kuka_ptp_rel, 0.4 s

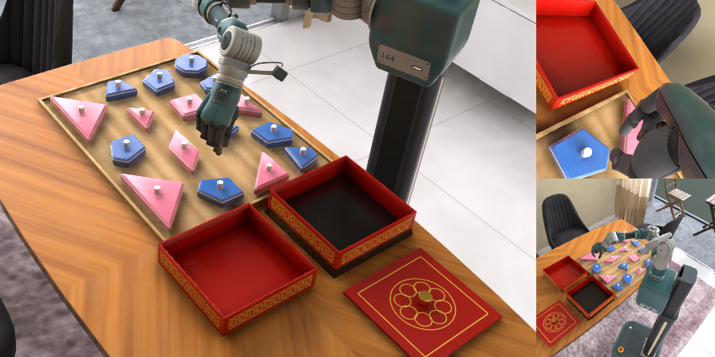R joints 74 67 -72 118 61 -68 44, 529 -208 892, 0 0 -100, 99 17 0, 8, tips 15 31 123, 16 63 124, 6 44 74, -10 40 66, -21 39 59. Torso joints 589. Base. Camera 1622 486 1909, -68 -35 -65, -53 84 9

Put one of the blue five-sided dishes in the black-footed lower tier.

PTP_REL {A1 -4.62, A2 -0.14, A3 -1.62, A4 -2.21, A5 -3.60, A6 5.68, A7 -1.25}
GRIP(13.3)
SET_little({little_x -0.2, little_y 0.1, little_z 1.1})
